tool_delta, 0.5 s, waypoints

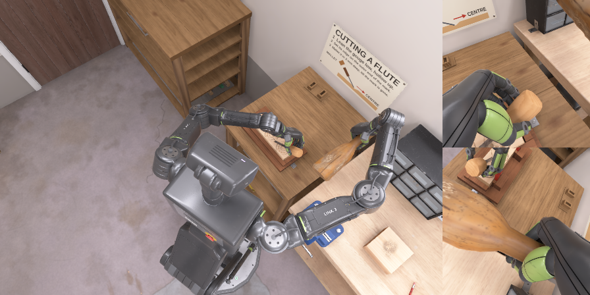R 528 1187 542, 19 91 -37, -52 41 75, 0, tips 13 46 120, 21 44 123, 4 46 123, -12 47 122, -27 47 108. L 294 1296 579, 17 89 -41, -87 -6 -49, 32, tips 18 -22 124, 22 -69 126, 4 -67 126, -12 -63 121, -27 -64 109. Base. Camera 2278, -2 91 42, 100 2 0

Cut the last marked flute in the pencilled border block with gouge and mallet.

R501499498499502500500t513535477i497470479m501490494r500501500l500500500 L500497493501500499486t500462486i499524492m500509497r500504499l500500500 B500500500
